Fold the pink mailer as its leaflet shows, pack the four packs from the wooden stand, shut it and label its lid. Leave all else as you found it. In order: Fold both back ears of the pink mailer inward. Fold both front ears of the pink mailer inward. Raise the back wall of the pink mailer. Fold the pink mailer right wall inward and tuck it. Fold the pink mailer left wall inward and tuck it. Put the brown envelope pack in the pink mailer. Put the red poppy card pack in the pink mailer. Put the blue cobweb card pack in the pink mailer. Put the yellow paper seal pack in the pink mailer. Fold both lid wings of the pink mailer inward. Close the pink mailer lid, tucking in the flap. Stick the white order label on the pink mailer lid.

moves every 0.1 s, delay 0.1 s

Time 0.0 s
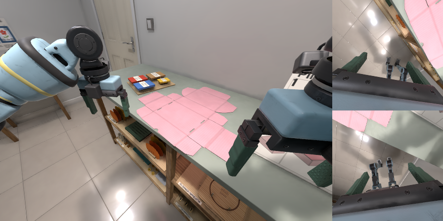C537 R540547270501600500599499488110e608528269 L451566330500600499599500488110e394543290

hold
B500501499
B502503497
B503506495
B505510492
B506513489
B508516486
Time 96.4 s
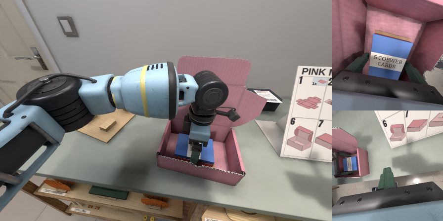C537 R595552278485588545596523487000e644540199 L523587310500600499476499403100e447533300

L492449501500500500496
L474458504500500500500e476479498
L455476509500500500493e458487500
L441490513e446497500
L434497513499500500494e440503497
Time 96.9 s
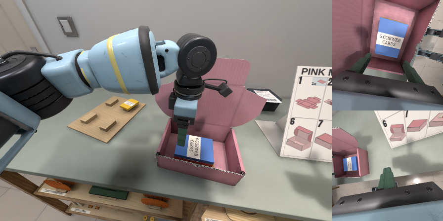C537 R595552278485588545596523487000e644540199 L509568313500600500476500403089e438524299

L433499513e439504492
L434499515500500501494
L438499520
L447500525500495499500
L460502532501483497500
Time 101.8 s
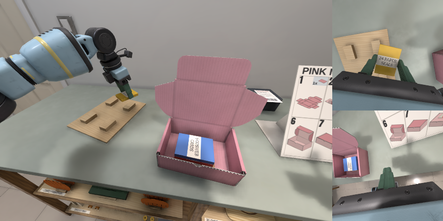C537 R595552278485588545596523487000e644540199 L457567362516598514565500424056e404530294

L516501447499535501500
L516501447499535501500
L517502449499535500500
L520501452499534500500
L528501457499527500500e506499503
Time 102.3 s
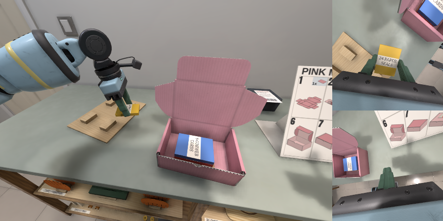C537 R595552278485588545596523487000e644540199 L466567335520598501506500400056e394532290

L538502463499519500500
L551502473500510500500
L561502480
L566501485e551492516
L567502486e555492513
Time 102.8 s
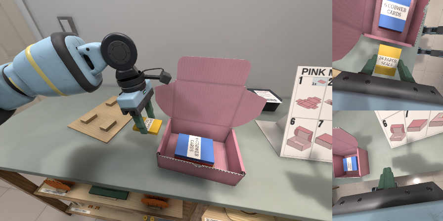C537 R595552278485588545596523487000e644540199 L489568317520598495476500403056e407531296

L566502487e557493509
L562505488e555496505
L544517491
L523529496
L507530500500500499500
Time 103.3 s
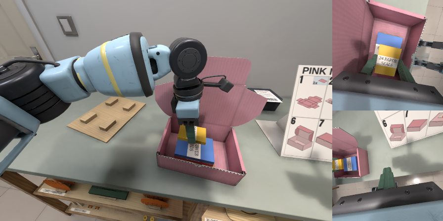C537 R595551278485588545596523487000e643540199 L521571310519598495475499403056e435528300

L501524500
L500515501
L500508500
L500506500
L499506500
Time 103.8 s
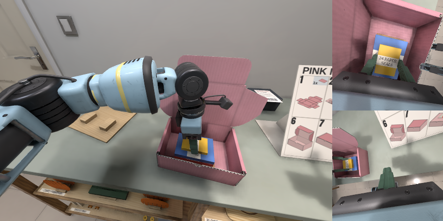C537 R595551278485588545596523487000e644540199 L523582310520598495475500403056e437535301

hold
hold
L500500500500500500500
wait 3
L500501500500500500490
hold
L500501500500500500514
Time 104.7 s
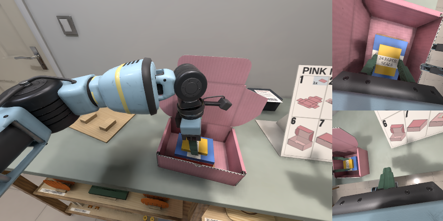C537 R595551278485588545596523487000e644540199 L523582310521598494475500403056e436535301

L500501500500500500512
hold
hold
L500498501
L498479501500500501500
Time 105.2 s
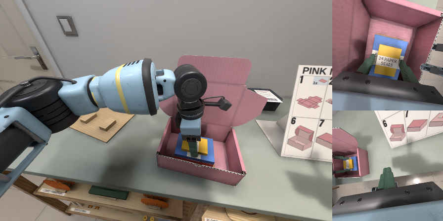C537 R595551278485588545596523487000e644540199 L523582310521598494475499403068e436536301

L494456500501499501493
L478457503505493500500e479473495
L458473508509485500493e458480494
L443486512511480499500e445488491
L438490512511479499493e440490486
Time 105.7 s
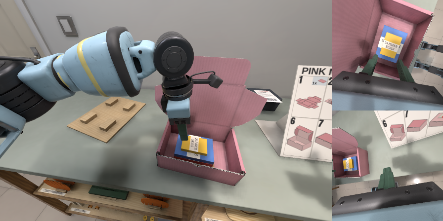C537 R595552278485588545596523487000e644540199 L510566312520598507490509401054e427527299

L437491511511479499500e442493482
L437490511512479499493e446494478
L436491512512479499500e448498475
L438491512511479500500e453500474
L458494508507485500500e469500481
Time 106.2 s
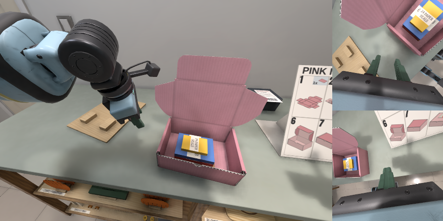C537 R595551278485588546596523487000e644540199 L476561319514592535530530409040e396523288

L484498502
hold
hold
R491501527510495497500 L507498512502495489490
R482502554519491493500 L513495524504491478480
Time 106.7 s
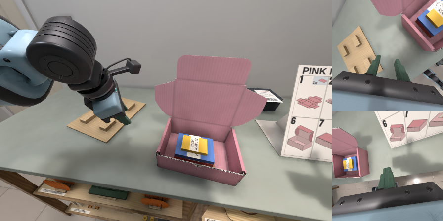C537 R595551280485587547597523488000e644540199 L469560320512591541539533414040e388523283

R477503565522490492500 L515495530504489474500
R477502564523490492500 L516494530504489474486
R478502562524489492500 L516492529504489473500
R479501558523489492500 L516492528504489473490e493516498
R486501536514493495500 L515492529504489473500
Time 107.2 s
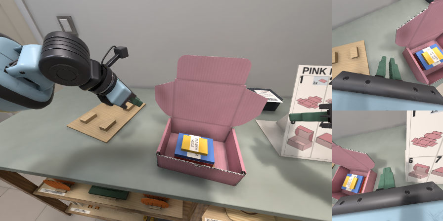C537 R583553313484564575599508514000e643536215 L477556336542574553568513428003e384532282

R494500513 L514492527504490475500
R500499501502500500500 L509494516503494484500
hold
L500499501501500498500
hold
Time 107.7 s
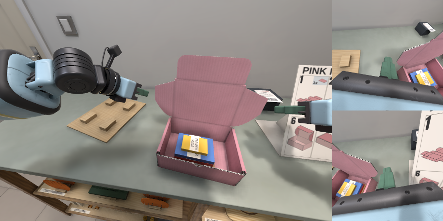C537 R581553319483557580598504519000e642537220 L481554345554558562577496437000e383538282

hold
R489500508 L512501503
R481501514 L522501505
R484501512 L519501504
R491500505 L510500501
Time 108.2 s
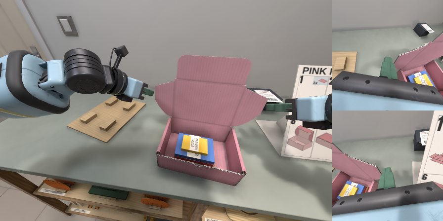C537 R575553323483558580598504519000e640536225 L487554346554557561577495436000e386539285

R494499501 L505499498
R495500500 L504500497
R496500498500499500500 L502500496
R496500494500498500500 L501500494500502500500
R495500492500495501500 L500499491500505500500
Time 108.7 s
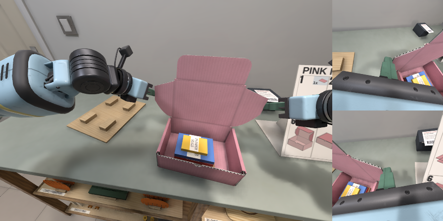C537 R573553323482557580598504519000e639535228 L489554345554557562577496436000e388539287

R494499491500493501500 L501499489500507499500e491499494
R492499490501491501500 L503499486500509499500e492497494
R489499489501488501500 L505499484500512499500
R484499490500484501500 L510499484499515498500
R480499494500482502514 L515499485499518498514
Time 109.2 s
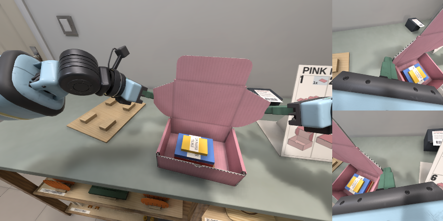C537 R570552318469557576594505534000e641536223 L489553339564556553566495425000e384538284

R482501498500481502509 L515500489499520498509
R486500500501481502518 L512500492500520498518
R490500499501481502500 L508500495500519498500
R492500499501480502522 L508500495499519498525
R493500503500480502500e497502511 L509500499499519498500
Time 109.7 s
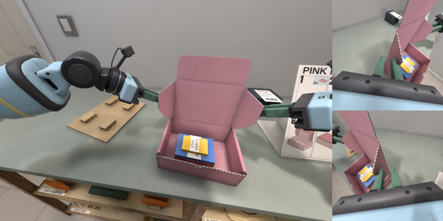C537 R563552316443555561576508564025e641538223 L495553334580554527536492407025e385542285

R492500507500481502518e496500517 L510500501500520498518
R492501508501481501500 L511500503500519498500
R492502508501481501504 L512501503499519498504
R489500507501482502500 L514500500499519498500
R485501506500482502492 L516500497500519499493
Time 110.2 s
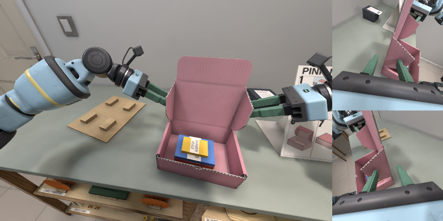C537 R558553320423552537548509587051e639540232 L500554335586552496501491400051e395549291

R482501504500482501500 L518500495500518499500
R480501504500484501485 L520500494500516499484
R480501506500491500500e488499522 L521501496500509499500e524498509
R481501509500497500488e490497516 L521501499500503500487e518496506
R485500510 L518501501e514496504
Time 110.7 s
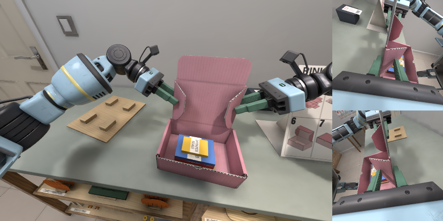C537 R549552322415550516524510597027e632542246 L510553333583550474475491404028e410550297

R488501510501501500490 L516501503500499500490
R493502510500501499488 L512501504500499500489
R495502508 L508501504500500500500
R497501505 L504501503
L502500501
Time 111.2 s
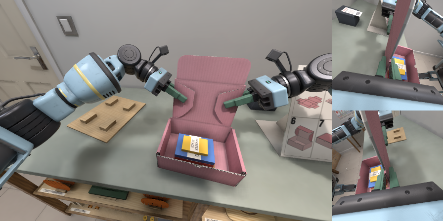C537 R544553327415550516524510597011e628541252 L516554335583549474475490404011e417549299

hold
R500500500501500500522 L500500500500500500522
R503500497 L496500499
R507500494500501500540 L491500499500499500540
R512500493500501500528 L486500499500499500529
R517500492500500500529 L481500501500500500531
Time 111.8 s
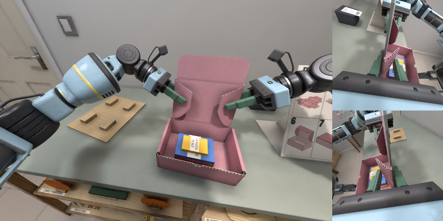C537 R546553326415550517524509597040e629542251 L515554335583549474475490404039e416549299

R529501491e511500482 L470500507
R541501491e513500478 L460500512
R547500490e513501476 L455500514
R543501489 L458500512
R526499493 L474499507
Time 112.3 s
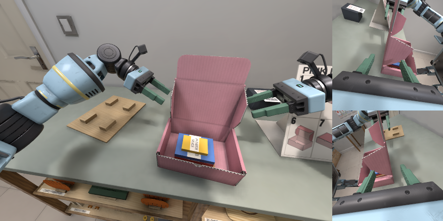C537 R563553321415550517524509597069e635542241 L497554339583549474476490404070e406550296

R509500498 L491501502
hold
hold
R492507478499500485515 L500483497514498505486
R485513455497499471530 L499466495527495510472e483469493
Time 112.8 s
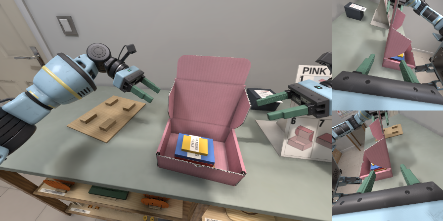C537 R570553319415550517524509597069e636543237 L490554340583549474475490404070e403550295

R484513444497499466500 L498456493532494511500e481461490
R487513449498499468500 L498458495532494511482
R492509470498499480500 L500459497532494511500
L502460497532493511489
L509465498530492511500
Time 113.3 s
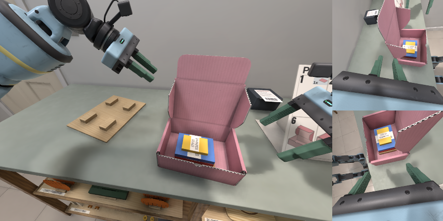C537 R563559296450586513525500597099e638535232 L490532338571568516482540410028e396532290

L517470500528490510494
L527477503525487509500e522468501
L534483505522485508496e532467503
L540487506521484507500
L543489506521483507495
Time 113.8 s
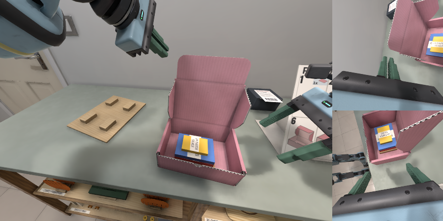C537 R563559296450586512525500597099e638535233 L501518339550561562487576436005e405515290

L544490506522483507500
L540490505520484506500
L524494503513489503500
L508498501505496501500
hold
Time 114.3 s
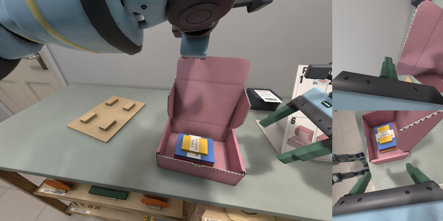C537 R563559296450586512525501597099e637535233 L521512341523538589491592463000e432504291

hold
hold
hold
R484516504 L500512503
R469532507e493504518 L500522505
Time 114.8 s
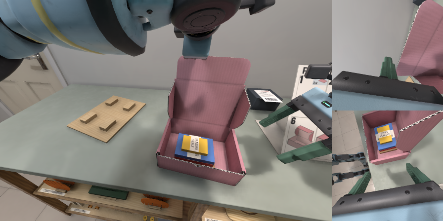C537 R563559296450586512525500597099e638535233 L521512341523537590491593464000e433504291

R471533508e493505518 L500519505
R482524505e495503511 L500510503
R492518501e498504505 L500505500
R498514500 L500505498e500498499
R500512501 L499505496
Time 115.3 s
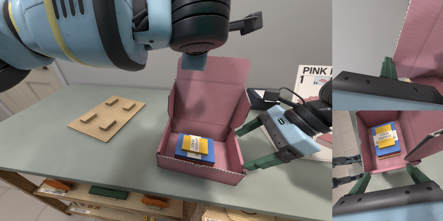C537 R552573299450586512525501597099e635537240 L521519343523537590491593464000e432507293

R500513501 L499504494
R500514501 L499505493
L498506491
L497507487
L496509484
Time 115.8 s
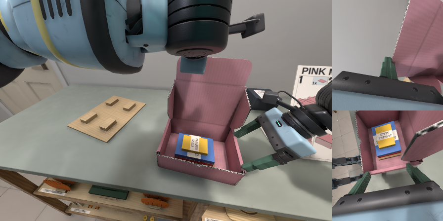C537 R552574299448585512525501597099e635538240 L520519339523536590491593465000e431506292

L496513483497499501500
L496517483496499501500
L496521484493500502500
L497525486490500503500
L497524489486500503500
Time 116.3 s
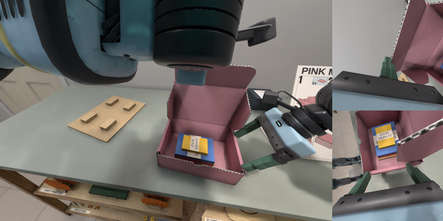C537 R552574299448585512525501597099e636538240 L518522329522539589491592462000e430505292

L497519489483500504514e500500500
L498515492481500505509
L499511495480500505516
L500510498480500505500
L500508500480500505516
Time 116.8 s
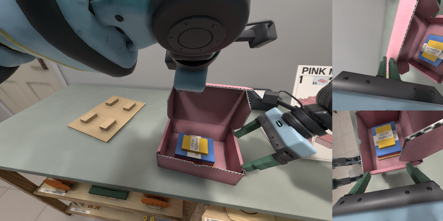C537 R552574299448585512525501597099e635538240 L516530323519565574485576437010e431506292

L500507500481500505500
L500507500481500505513
L500510500481500505500
L501514501481500505514
L501515501481500505500
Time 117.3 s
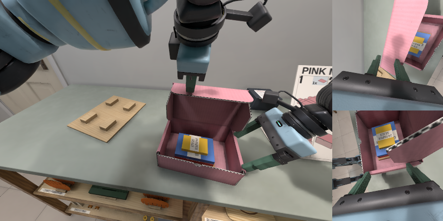C537 R552574299448585512525501597099e635538240 L516533322512587547479549415039e436508293

L500515500482500505500
L499517497486500503500e507507503
L498520493491500502492
L498521490495500501500
L497522489
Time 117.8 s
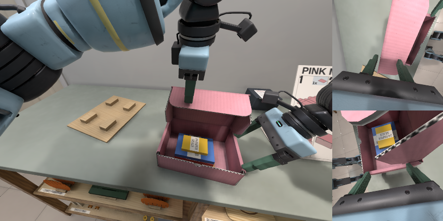C537 R552574299448585512525501597099e636538240 L515541319506597522477522405047e441512295

L497523487
L496523485499500501505
L496524484
L496525485500500500504
L497525488e491509503
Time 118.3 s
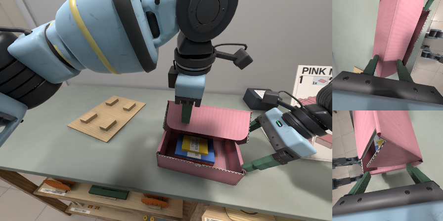C537 R552574299448585512525501597099e636538240 L513551311505598520476520405050e437517297

L497523491500500500504e494506502
L498522494
L499522496
L499520497
L499518498499500500503
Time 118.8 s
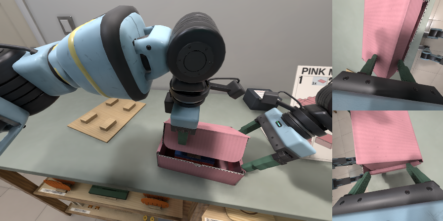C537 R552574299448585512525501597099e636538240 L512562305505598520476521405058e434522299

L500516500
L500512500499500501504
L499510498493500502500
L499507496487500503500
L499507496484500504500
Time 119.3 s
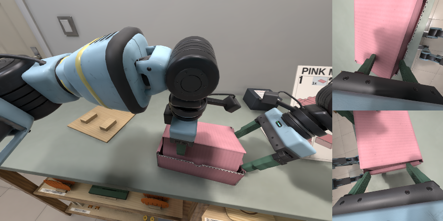C537 R552574299448585512525501597099e635538240 L511568303504598517476517404066e433526300

L499508496484500505500
L499509497487500504500
L500509499491500502500
L500509500494500501500
L500508500496500501500
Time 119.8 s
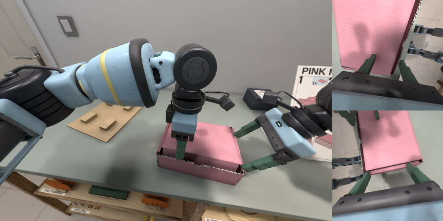C537 R552574299448585512525501597099e636538239 L511572301499600493476493403066e436531301

L500509500
L500509501
L500507501
L500504501
L500492501498500501500e501492499
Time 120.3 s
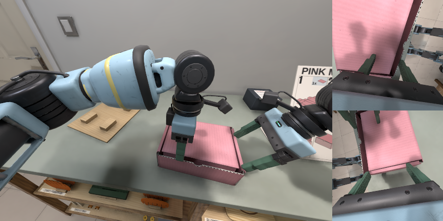C537 R552574299448585512525501597099e636538240 L511574301498600491476491403065e436533301

L500480500e503482497
Re499506503 L501482501e502484497
L501493501e500491498
Le500497499
hold
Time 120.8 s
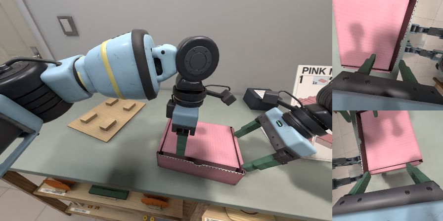C537 R552574299448585512525501597099e636538240 L511568301497599489476489404065e437527300

hold
hold
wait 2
L501501502
hold
hold
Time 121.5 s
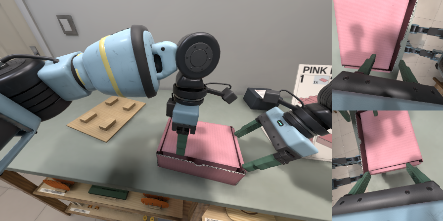C537 R552573299448585512525501597099e636538239 L511567301498599490476489404065e437526300

hold
R511490497 L491491528508500498489
R520469493500503496500e504485487 L482482554515500495482
R513464495498514496500 L477481554518502491500
R502476497495525496500 L475488541520505486492
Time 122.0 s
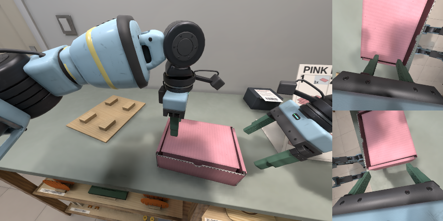C537 R557566297451586514529501596099e636536236 L506563315503600504476504403047e432524299

R495486499494530496500 L473494532521507482500
R492487500494531495500 L472496526520508480496
R491487499493531495500 L472497522520509480500
R491487498493532496500e486475515 L471497521520509480495
R492487498493532496500e484473515 L471496520520509479500
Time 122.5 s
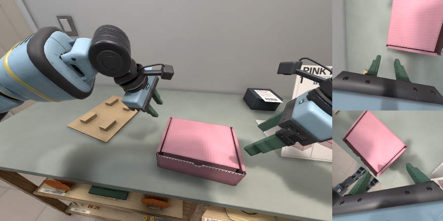C537 R554558296471592525576506565099e633527240 L491560330538585537472549417033e402532293

R492487498493531496500e482474516 L471495519520509479495
R491487497493531496500e479481521 L471495519519509479500
R491487496493531496500e478484522 L473495517518509480500
R491488496493532496500 L482497511512505488500
R492488497494529496500
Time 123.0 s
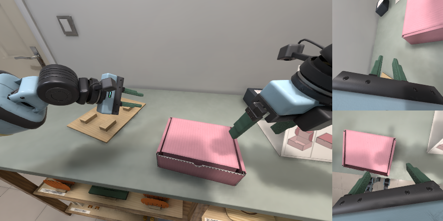C537 R549551295494597524599503510099e623515250 L475558340570549552485581444028e374548275

R496493498496518498500 L501499500501500499500
hold
R500500500500501500500
hold
hold
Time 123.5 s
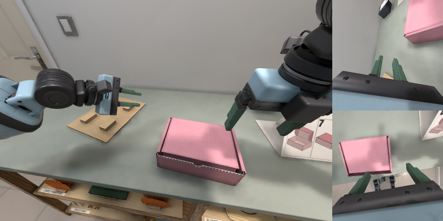C537 R548548294502598520599500488099e616510254 L475557340571546553486583446028e372549272

hold
hold
hold
L500500499
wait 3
Le500494500
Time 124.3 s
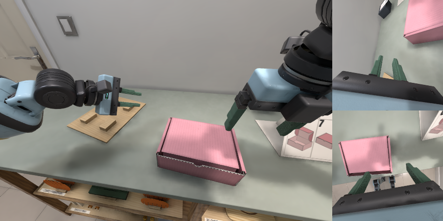C537 R548548294502598520599500488099e616509254 L475557340571547553486583446028e372549272

Le499486499
Le497482497
Le499482498
Le498482497
Le499482498
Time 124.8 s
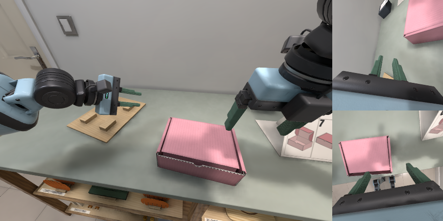C537 R548548294502598520599500488099e616509254 L475557340571546553486583446028e371542271

Re500500500 Le500482497
Le500482497
Le500483497
Le502483498
Le502481497
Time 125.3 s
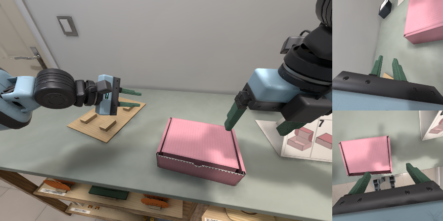C537 R548548294502598520599500488099e616509254 L475557340571546553487583446028e371533270

Le503480497
L500500500e503480497
Le504483498
hold
hold
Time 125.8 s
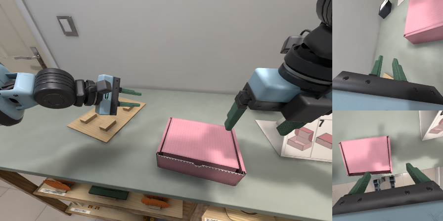C537 R548548294502598520599500488099e616509254 L475557340571546553487583446028e373522268

L499500500
hold
L500500500
hold
B500496497
